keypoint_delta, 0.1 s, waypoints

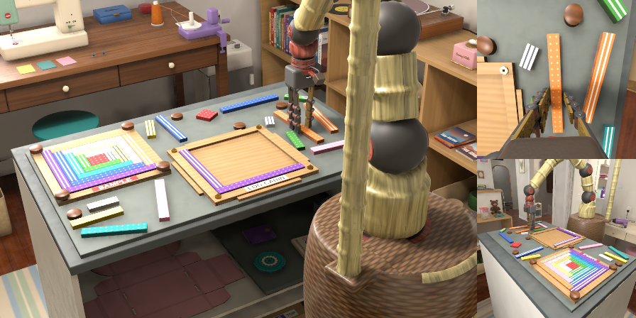R 155 881 1734, 0 100 0, 86 0 51, 33. Base. Camera 920, -2 50 87, 100 3 0

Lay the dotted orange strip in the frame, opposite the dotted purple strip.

R500500500512500507488500493 B500500500
